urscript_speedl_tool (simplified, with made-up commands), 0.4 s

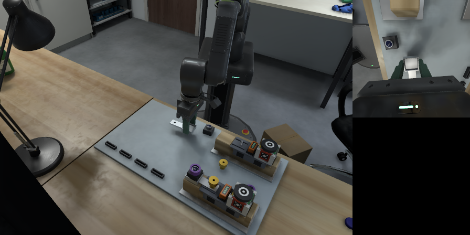R 56 621 659, 0 100 0, -49 0 -87, 38. Base. Camera 1425, 1 66 75, 100 -2 0

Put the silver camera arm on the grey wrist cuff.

speedl(in_tool([0.049, -0.001, -0.078, 0.00, 0.00, 1.19]), a=5)
rq_move(189)
set_base([0.000, 0.000, 0.000])
